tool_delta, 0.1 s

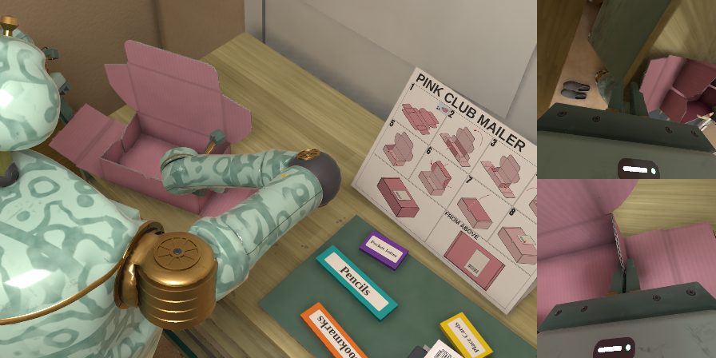R -110 1089 892, 26 77 58, 91 0 -42, 2. L -473 1086 1061, 39 90 -17, 82 -43 -37, 12. Base. Camera 1118, 0 78 63, 100 0 0

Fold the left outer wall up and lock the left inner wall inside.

R497501506500501500498 L500523492500499500501 B500500500
